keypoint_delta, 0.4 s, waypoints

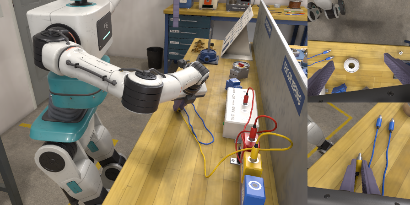R 100 530 941, -15 81 57, 97 0 26, 14. L 104 264 1299, 0 100 0, 7 0 100, 128. Base. Camera 548, 0 48 88, 100 0 0

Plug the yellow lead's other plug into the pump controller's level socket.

R518343503556542426526536427
